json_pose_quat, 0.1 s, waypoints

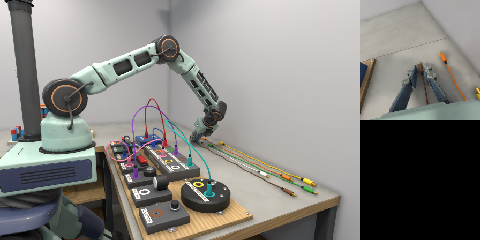R 611 300 11, -1 77 -64, 100 1 0, 20. Base. Camera 86 -690 309, 40 90 -17, 92 -40 1
{"arm": {"position": [0.611, 0.300, 0.011], "rotation": [0.301, -0.639, -0.643, -0.298], "gripper": 0.020}, "base": [0.000, 0.000, 0.000]}

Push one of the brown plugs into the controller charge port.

{"arm": {"position": [0.611, 0.300, 0.008], "rotation": [0.299, -0.640, -0.643, -0.297]}, "base": [0.000, 0.000, 0.001]}
